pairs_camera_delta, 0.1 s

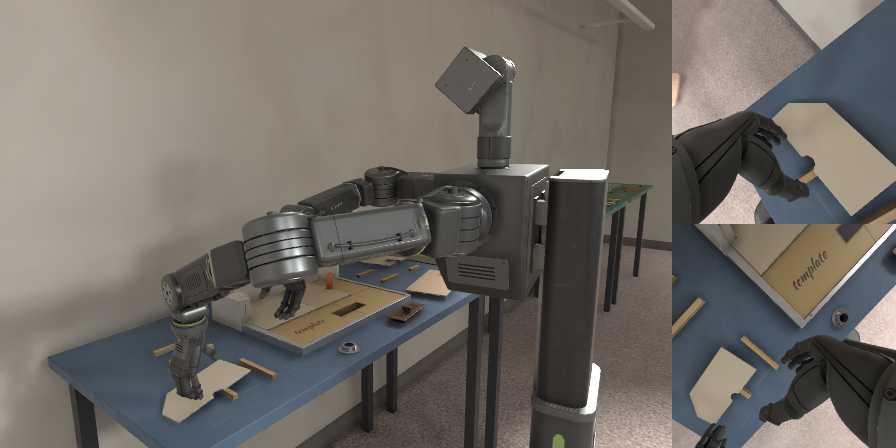R -146 182 1093, -50 72 -48, 41 69 60, 61, tips 13 3 105, 18 76 105, 3 77 105, -11 77 102, -23 78 91. L -264 296 959, 35 62 70, 47 -77 44, 62, tips 13 -2 105, 18 -76 105, 4 -76 105, -11 -76 102, -23 -78 91. Base. Camera 527, -2 -98 -19

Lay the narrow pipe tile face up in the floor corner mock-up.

R: position x=-1 y=+0 z=+0 grip=-1 thumb thumb_x=+0 thumb_y=+0 thumb_z=+0 middle middle_x=+0 middle_y=+0 middle_z=+0 ring ring_x=+0 ring_y=-1 ring_z=+0 little little_x=+0 little_y=+1 little_z=+0 | L: position x=-48 y=+7 z=-11 rotation rx=-1.5 ry=-3.7 rz=+0.7 grip=+1 thumb thumb_x=+0 thumb_y=+0 thumb_z=+0 index index_x=+0 index_y=+0 index_z=+1 middle middle_x=+0 middle_y=+0 middle_z=+0 ring ring_x=+0 ring_y=-1 ring_z=+0 little little_x=-1 little_y=+0 little_z=+0 | base forward=+0 left=+0 turn_left=+0.0
